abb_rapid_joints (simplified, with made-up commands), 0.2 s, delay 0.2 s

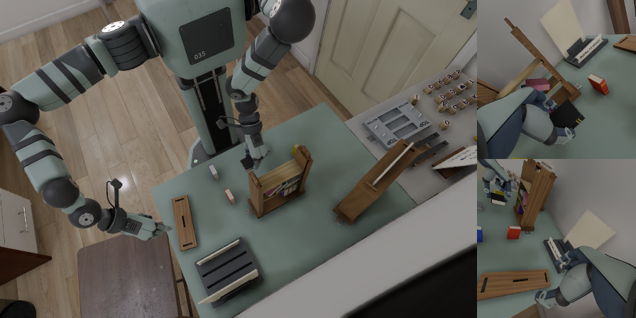R joints 107 80 56 95 39 -27 -96, 442 -357 140, -17 25 -95, 81 58 0, 38, tips 13 5 104, 13 74 105, 5 37 62, -8 34 55. L joints 114 -14 45 122 51 38 44, 386 -24 102, -1 -18 -98, -100 1 1, 25, tips 13 -12 105, 12 -60 105, 6 -38 53, -8 -35 47. Torso joints 777. Base. Camera 748 -182 891, -44 14 -89, 46 88 -9
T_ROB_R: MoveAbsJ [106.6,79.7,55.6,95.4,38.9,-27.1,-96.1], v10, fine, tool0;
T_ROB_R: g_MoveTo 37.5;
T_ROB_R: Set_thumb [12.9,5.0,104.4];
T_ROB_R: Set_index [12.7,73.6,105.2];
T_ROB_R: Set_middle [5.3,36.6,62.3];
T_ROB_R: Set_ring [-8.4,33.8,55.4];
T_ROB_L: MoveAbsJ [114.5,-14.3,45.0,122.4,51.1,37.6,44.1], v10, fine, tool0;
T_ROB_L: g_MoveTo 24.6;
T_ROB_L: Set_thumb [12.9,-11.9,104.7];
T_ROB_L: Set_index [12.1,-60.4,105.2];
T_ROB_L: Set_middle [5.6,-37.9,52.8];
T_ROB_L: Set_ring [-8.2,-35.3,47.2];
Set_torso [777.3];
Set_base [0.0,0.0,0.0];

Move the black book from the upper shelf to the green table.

T_ROB_R: MoveAbsJ [107.6,80.1,55.9,95.8,40.1,-27.1,-96.1], v20, fine, tool0;
T_ROB_R: g_MoveTo 38.0;
T_ROB_R: Set_thumb [12.9,5.1,104.4];
T_ROB_R: Set_index [12.8,73.7,105.2];
T_ROB_R: Set_middle [5.3,36.6,62.4];
T_ROB_R: Set_ring [-8.3,33.9,54.7];
T_ROB_L: MoveAbsJ [95.8,-11.9,45.6,111.9,57.8,46.4,36.8], v400, fine, tool0;
T_ROB_L: g_MoveTo 9.8;
T_ROB_L: Set_thumb [13.8,-25.9,102.7];
T_ROB_L: Set_index [14.0,-46.5,102.2];
T_ROB_L: Set_middle [5.6,-38.3,52.3];
T_ROB_L: Set_ring [-8.2,-35.3,47.1];
Set_torso [771.6];
Set_base [0.0,-0.2,0.0];
